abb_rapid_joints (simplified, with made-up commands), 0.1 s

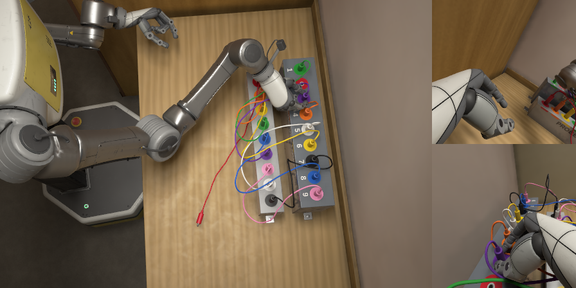R joints 40 -2 -32 62 -34 -91 145, 773 -111 177, 71 0 -70, -2 -100 -1, 7, tips 16 34 134, 17 67 135, 7 46 77, -11 45 68. L joints -31 12 -28 132 -21 -35 91, 416 156 160, 54 -67 -51, -78 -63 0, 12, tips 15 -30 134, 17 -71 135, 7 -47 80, -11 -44 71. Torso joints 855. Base. Camera 443 -519 1460, 4 24 -97, 98 -18 -1
T_ROB_R: MoveAbsJ [40.2,-1.9,-32.1,62.2,-34.2,-90.5,145.3], v10, fine, tool0;
T_ROB_R: g_MoveTo 6.7;
T_ROB_R: Set_thumb [15.8,33.9,133.7];
T_ROB_R: Set_index [17.1,67.1,134.9];
T_ROB_R: Set_middle [7.2,46.3,76.5];
T_ROB_R: Set_ring [-11.0,44.8,68.2];
T_ROB_L: MoveAbsJ [-31.2,12.1,-28.4,132.1,-20.6,-35.0,90.5], v10, fine, tool0;
T_ROB_L: g_MoveTo 12.5;
T_ROB_L: Set_thumb [15.2,-30.5,134.3];
T_ROB_L: Set_index [16.6,-70.9,135.3];
T_ROB_L: Set_middle [7.1,-47.3,79.8];
T_ROB_L: Set_ring [-11.0,-43.6,71.5];
Set_torso [855.3];
Set_base [0.0,0.0,0.0];

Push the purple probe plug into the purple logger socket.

T_ROB_R: MoveAbsJ [40.0,-1.9,-32.1,62.5,-34.3,-90.7,145.2], v20, fine, tool0;
T_ROB_R: g_MoveTo 15.6;
T_ROB_R: Set_thumb [15.3,28.4,133.7];
T_ROB_R: Set_index [16.2,73.8,134.9];
T_ROB_R: Set_middle [7.2,46.3,78.5];
T_ROB_R: Set_ring [-11.0,43.4,71.4];
T_ROB_L: MoveAbsJ [-31.3,12.1,-28.4,132.1,-20.7,-34.9,90.5], v20, fine, tool0;
T_ROB_L: g_MoveTo 12.2;
T_ROB_L: Set_thumb [15.0,-31.1,134.2];
T_ROB_L: Set_index [16.6,-70.6,135.3];
T_ROB_L: Set_middle [7.0,-47.3,79.4];
T_ROB_L: Set_ring [-11.1,-43.8,71.8];
Set_base [-0.1,0.1,0.0];
